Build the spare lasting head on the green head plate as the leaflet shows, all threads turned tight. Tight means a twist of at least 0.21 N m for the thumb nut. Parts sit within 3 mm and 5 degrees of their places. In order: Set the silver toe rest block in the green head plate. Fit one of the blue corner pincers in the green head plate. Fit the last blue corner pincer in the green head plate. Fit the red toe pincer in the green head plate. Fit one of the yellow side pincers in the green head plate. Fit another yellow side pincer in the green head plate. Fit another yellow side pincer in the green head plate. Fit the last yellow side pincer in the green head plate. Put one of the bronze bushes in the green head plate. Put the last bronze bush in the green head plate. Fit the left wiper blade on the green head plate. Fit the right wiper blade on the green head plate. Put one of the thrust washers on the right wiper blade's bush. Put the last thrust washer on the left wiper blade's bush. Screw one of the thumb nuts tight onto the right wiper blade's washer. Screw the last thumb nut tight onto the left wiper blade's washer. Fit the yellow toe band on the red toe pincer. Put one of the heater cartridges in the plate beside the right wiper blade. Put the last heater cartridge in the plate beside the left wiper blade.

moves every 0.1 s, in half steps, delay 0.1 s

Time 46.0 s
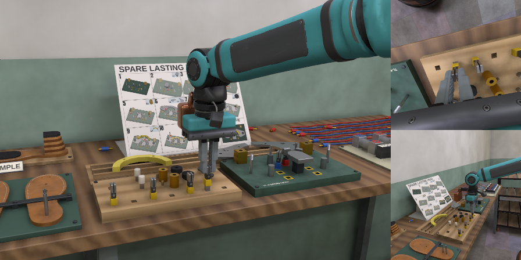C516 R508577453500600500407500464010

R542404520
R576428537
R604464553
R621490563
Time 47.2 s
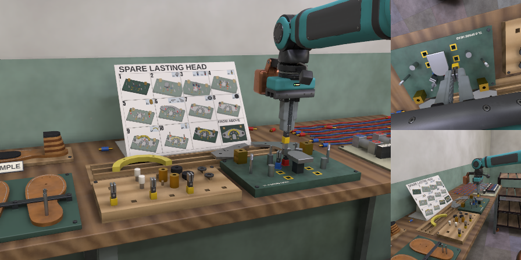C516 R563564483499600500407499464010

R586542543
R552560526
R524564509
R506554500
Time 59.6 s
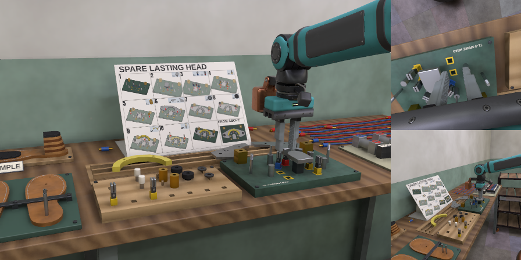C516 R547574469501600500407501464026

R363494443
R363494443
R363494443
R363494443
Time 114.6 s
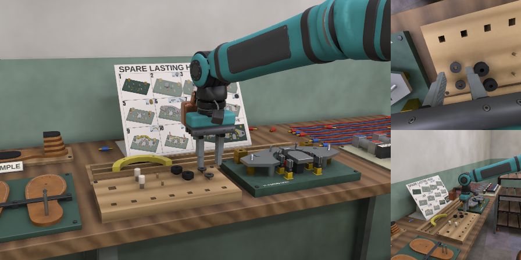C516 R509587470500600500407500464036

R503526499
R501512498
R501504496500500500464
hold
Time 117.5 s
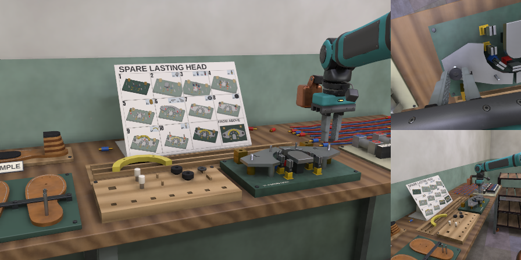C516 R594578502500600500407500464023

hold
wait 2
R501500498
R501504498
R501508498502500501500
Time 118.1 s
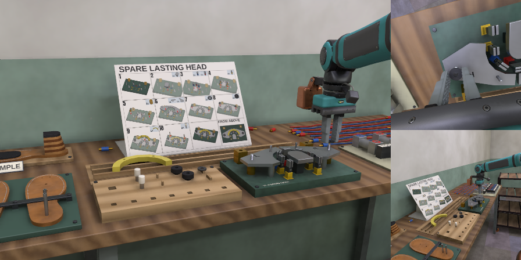C516 R594579502500600500407500464023

R501510498
R501508498
R503508499
R503508499
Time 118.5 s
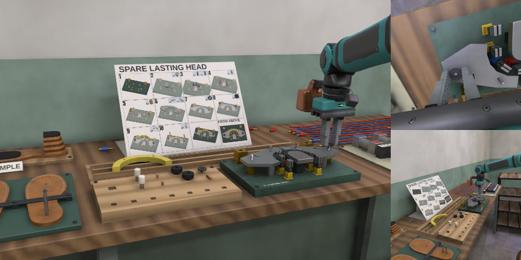C516 R594581502500600501407500464023

R501508498
R501508498
R501508498
R501508496
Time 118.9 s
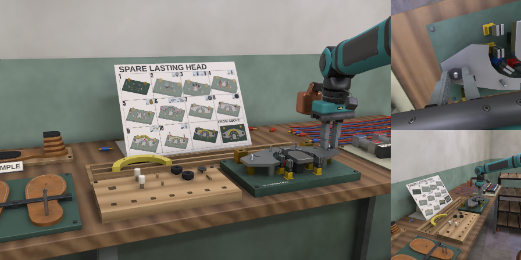C516 R594583502500600501407500464023

R501508496
hold
hold
hold
R503498499500500500510
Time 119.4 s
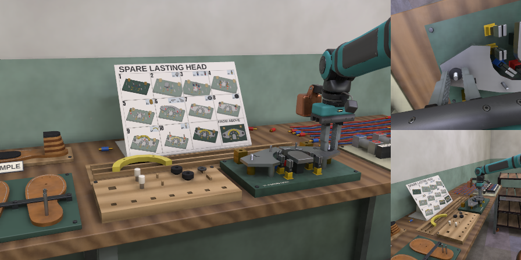C516 R594584502500600501407500464023

R503498499500500500509
hold
R501498498
R501488498
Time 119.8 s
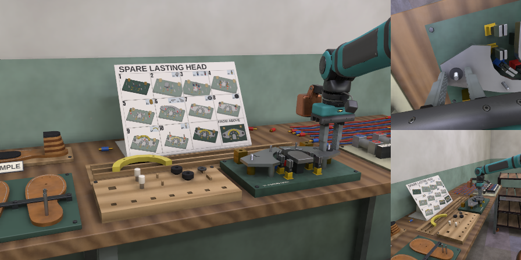C516 R594584502500600501407500464032

R499472497
R485454494
R460442487
R424448479
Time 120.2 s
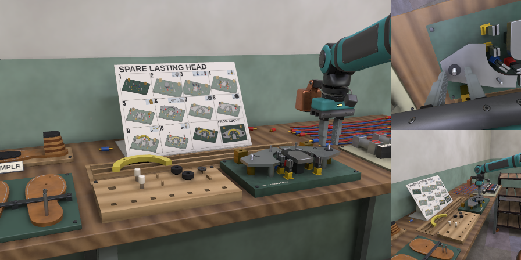C516 R591577502500600501407500464032

R391468471
R372490465500500500504
R364498462
R363498462
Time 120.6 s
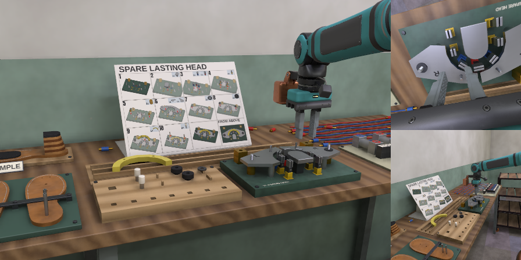C516 R569574496501600501407501464036

R362498464499500502500
R362500464
R362500464
R362500464
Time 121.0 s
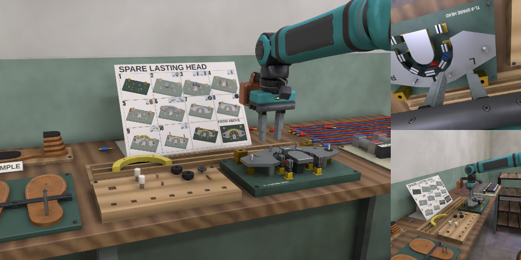C516 R540574489501600501407501464036

R362500464
R366500465
R370498465
R388506469
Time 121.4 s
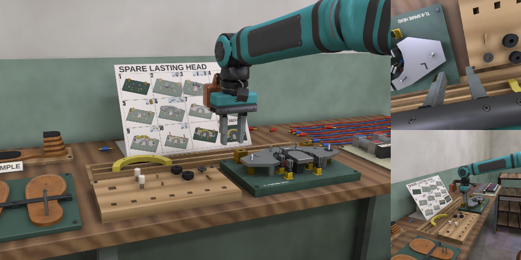C516 R518574483501600501407501464036

R412520477
R444528485
R471530491
R491522495
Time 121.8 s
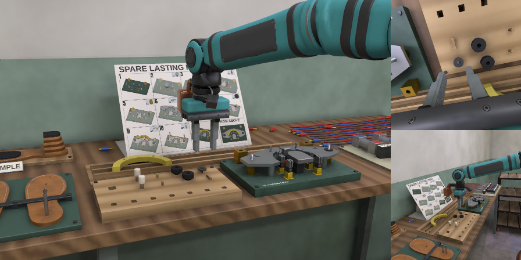C516 R505580480500600500407500464036

hold
hold
hold
R501510498
R501524498
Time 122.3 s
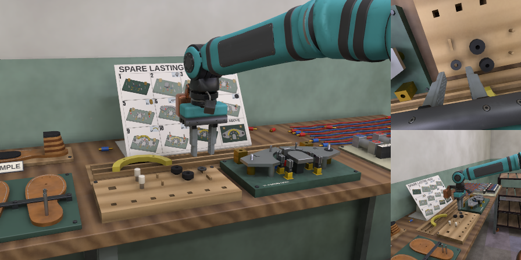C516 R505581480500600501407500464036

R501538498
R501540498
R501536496
R501526496
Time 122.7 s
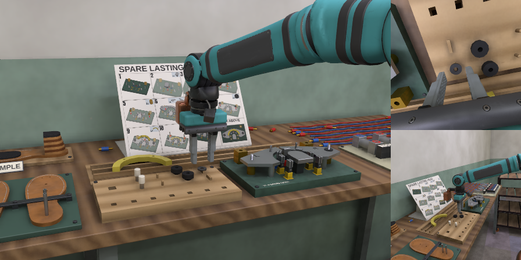C516 R505588480500600500407500464036

R501512498500502500500
hold
hold
hold
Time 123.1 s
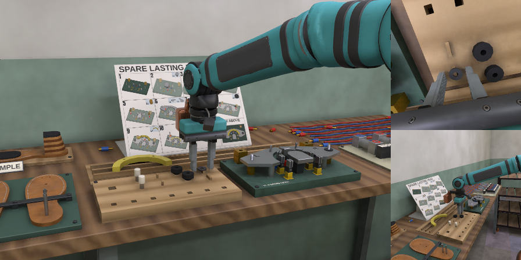C516 R505591480500600500406500465036

R501496496500500500464
hold
hold
hold
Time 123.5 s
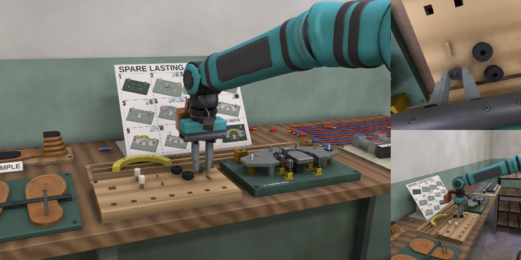C516 R505591480500600500406500465023

R503490499
R503476499
R503456499
R501438498
R524432498
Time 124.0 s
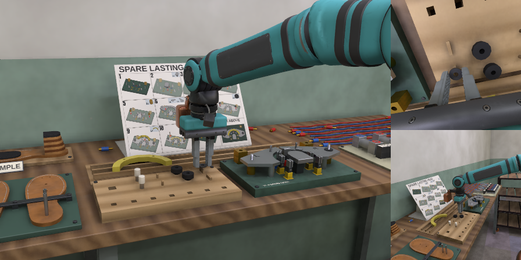C516 R505584480500600500406500465023

R565440499
R605454499
R625472498
R620488498
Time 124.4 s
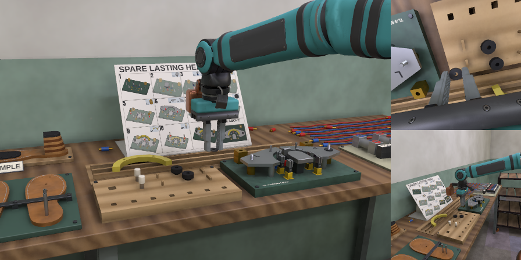C516 R521576480499600500406499465023

R603496498
R575502499
R546510498
R522514498
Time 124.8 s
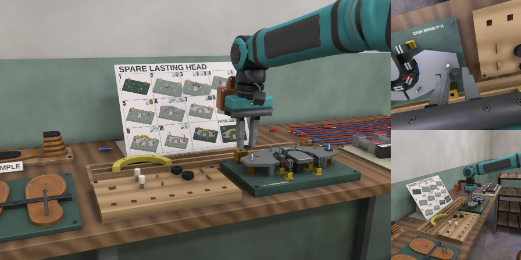C516 R535576480500600500406500465023

hold
hold
hold
R501498498
R501502498
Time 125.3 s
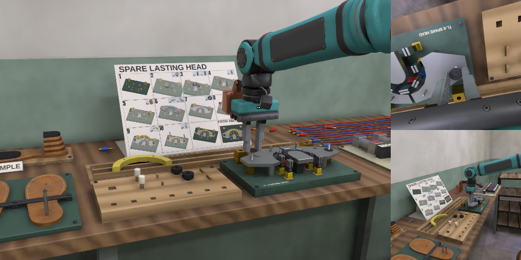C516 R537578480500600500406500465023

R501506498502500501500
R503508499
R503508499
R501508498
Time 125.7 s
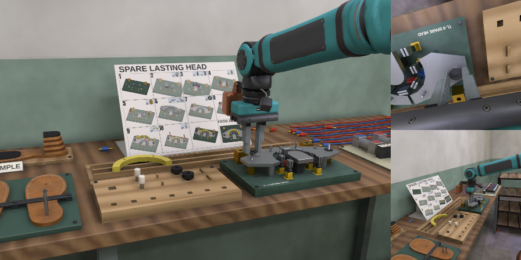C516 R537580480500600501406500465023

R501508498
R501508498
R501508498
R501508498
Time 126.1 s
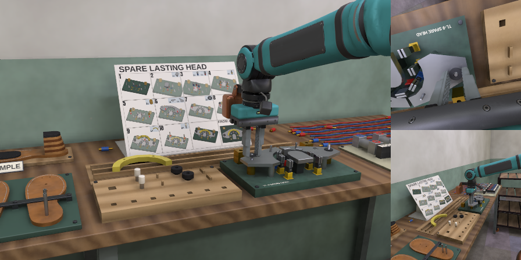C516 R537582480500600501406500465023

R501508498
R503508499
R503508497
R501504496
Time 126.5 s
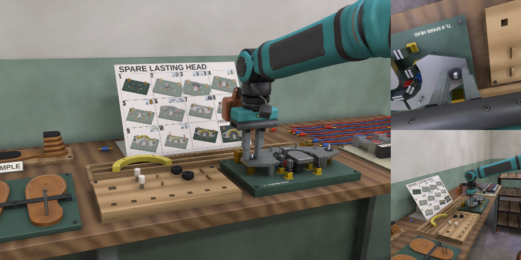C516 R537584480500600501406500465023

hold
hold
hold
R501498498500500500510
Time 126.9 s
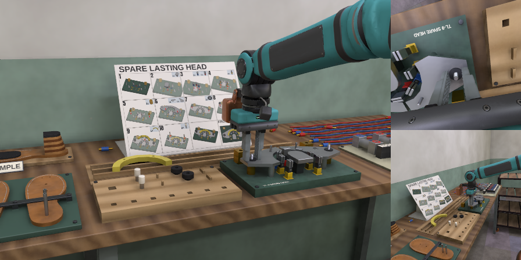C516 R537584480500600501406500465023

R501498498500500500509
hold
R503498499
R503496499
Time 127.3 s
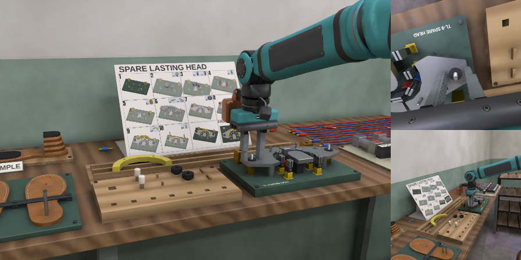C516 R537584480500600501406500465032

R501480498
R495460496502498501500
R466444487500494500500
R433444479500492500500
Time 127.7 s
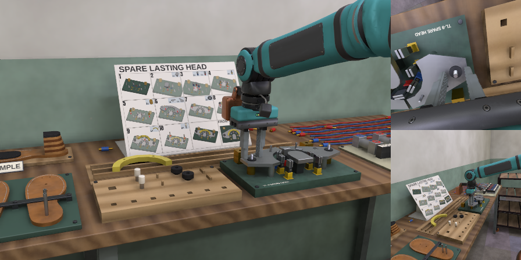C516 R535578480500600501407500463032

R395462467500488500500
R373484461500484500512
R364498456497482501500
R371504460497484501500
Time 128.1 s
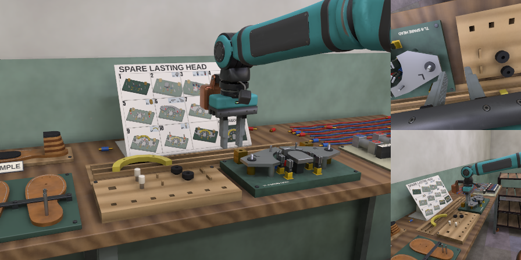C516 R514574474501600500411501455044

R394514466499486502500
R421528473499490502500
R454536483
R480532491
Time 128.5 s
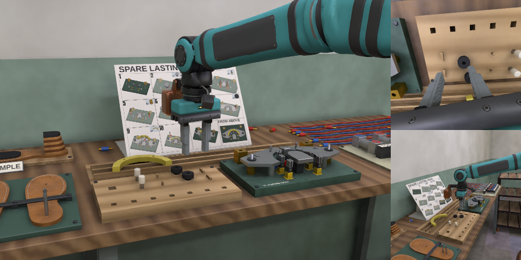C516 R497579469500600500414500449044

R495520497
hold
hold
hold
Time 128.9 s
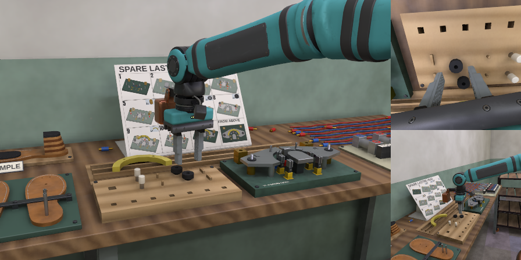C516 R496582469500600500414500449044

R502510497
R502522497
R501536498
R501542498
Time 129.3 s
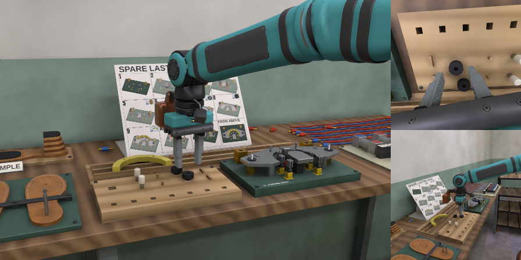C516 R496586469500600500414500449044

R501538498
R501526498
R502512497
R502502497502498501460
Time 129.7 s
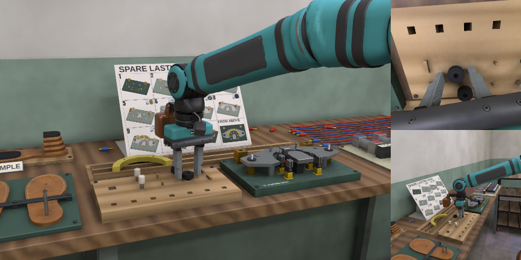C516 R496592469500600499414500449044

R501496498502498501460
R501496498500500500464
hold
R501496498
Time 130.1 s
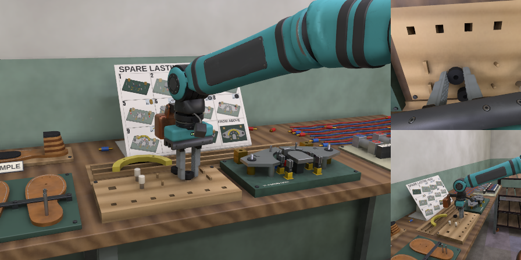C516 R496592469500600499414500449027

R501482498
R501466498
R502442497
R509426501500494500500
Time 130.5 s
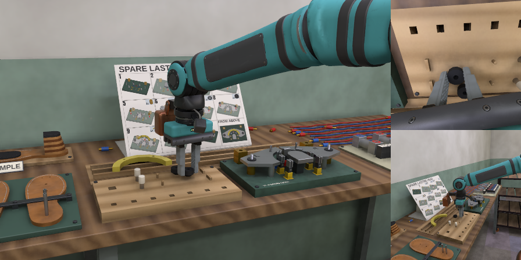C516 R496587469500600499414500449027

R542424511500472500500
R582438527500444500500
R617462539502420501500
R636480544500408500500
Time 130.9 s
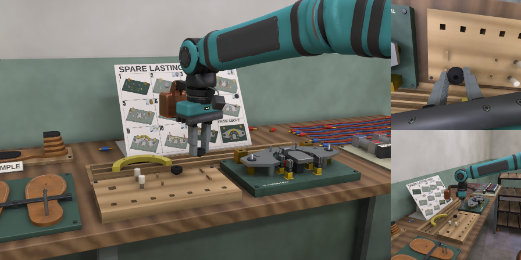C516 R509575473499600500433499425027

R643494546501404499500
R645496547502402499500
R644496547502400499500
R645496546501400498500
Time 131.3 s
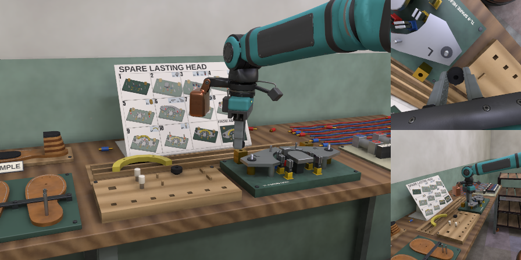C516 R538575483499600500498500400027

R643496546500400498500
R645496547500402498500
R645496547500402498500
R645496547501402498500
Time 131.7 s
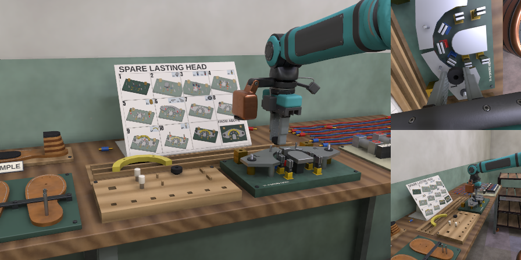C516 R565575492499600500558500418027

R638496545501404498500
R630496544501408498500
R614498539500422497500
R593498530501436497500
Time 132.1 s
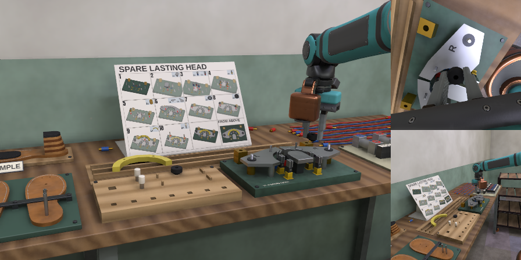C516 R585574499499600500590501457027

R562508519501458497500
R536516510500476500500
R514512504500490500500
R504504501
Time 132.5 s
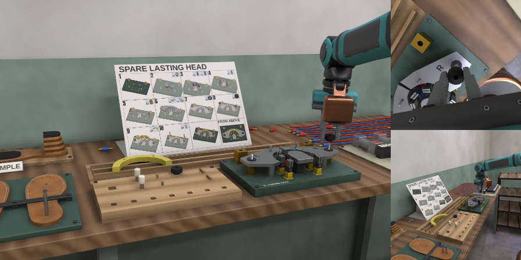C516 R594577502500600499597500476027

R501498498
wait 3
R501502498
R502506500
R502508500
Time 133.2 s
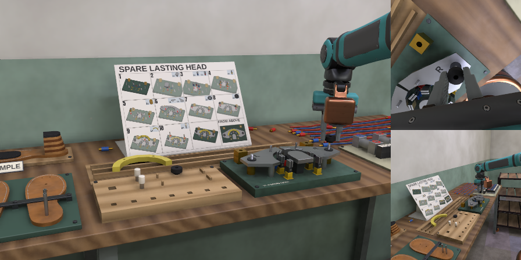C516 R594577502500600500597500476027

R501508498
R501508498
R501510498
R501510498
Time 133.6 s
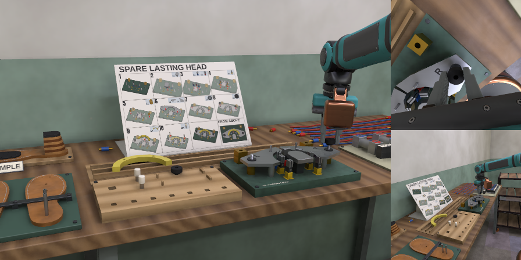C516 R594579502500600500597500476027

R501508498
hold
R501500498
hold
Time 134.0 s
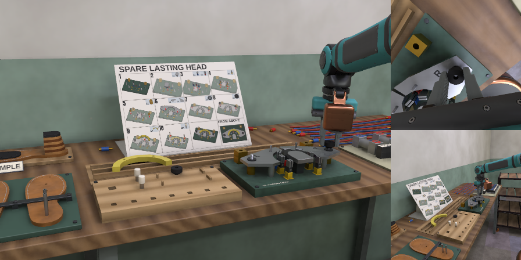C516 R594581502500600500597500476027

hold
R501498498500546500500
R501498498500592500500
R501498497500624500500
R503498496500630500500
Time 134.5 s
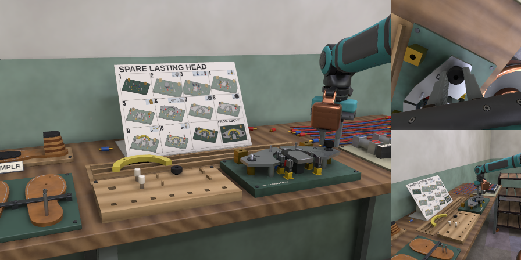C516 R594581502500600500569500428027

R502498496500630500500
R502498497500630500500
R502498496500630500500
R501498496500630500500
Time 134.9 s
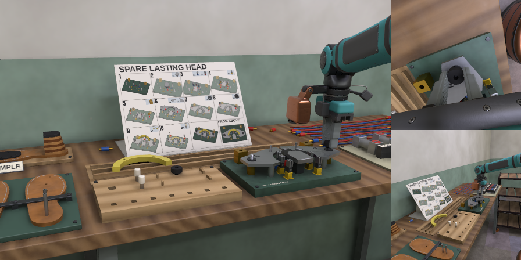C516 R594581502500600500492500400027

R502498496500630500500
R501498496500630500500
R500498496500630500500
R501498497499630498500
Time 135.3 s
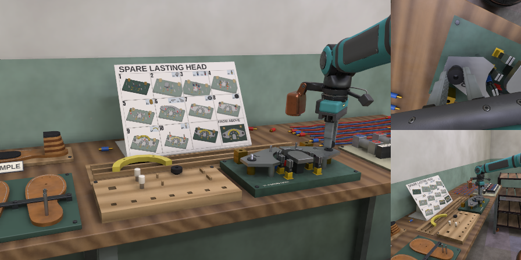C516 R594581502500600500427500431027

R500498497499628499500
R500498496500628500500
R501498496500630500500
R501498496500630500500
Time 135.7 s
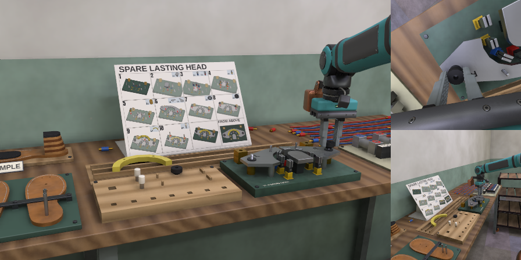C516 R594581502500600500402500518027

R500498496500630500500
R501498498500630500500
R501498497500630500500
R500498497500630500500
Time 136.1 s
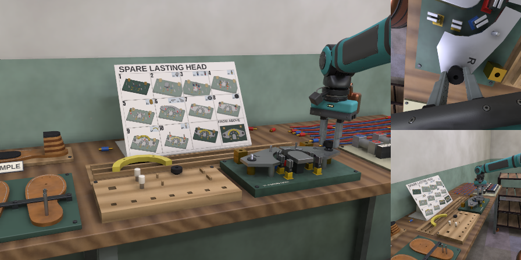C516 R594581502500600500439500579027

R501498498500630500500
R501498498500630500500
R500498498500630500500
R500498498500630500500
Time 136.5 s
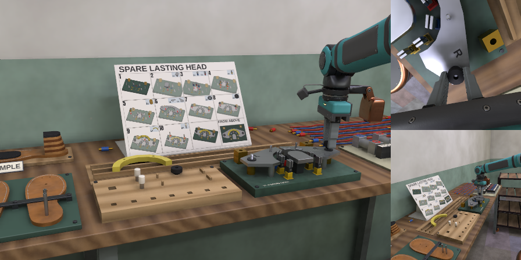C516 R594581502500600500518500598027

R502498498500630500500
R501498497500628500500
R502498499500624500500
R501498499500612500500
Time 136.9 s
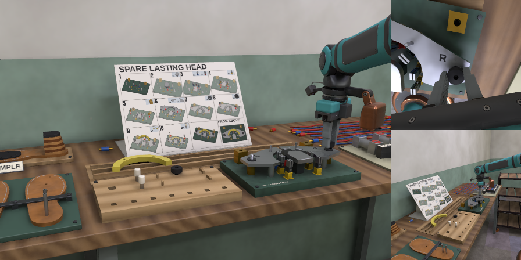C516 R594581502500600500584500554027

R501498498500576500500
hold
hold
hold
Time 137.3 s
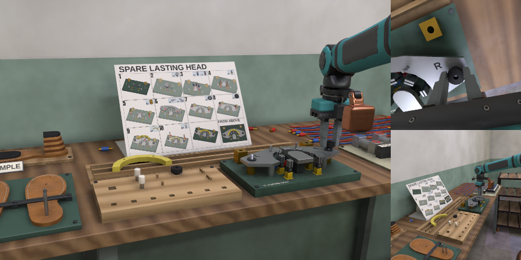C516 R594581502500600500597500523027

hold
R500498498500500500511
hold
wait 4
R503496497502476500500
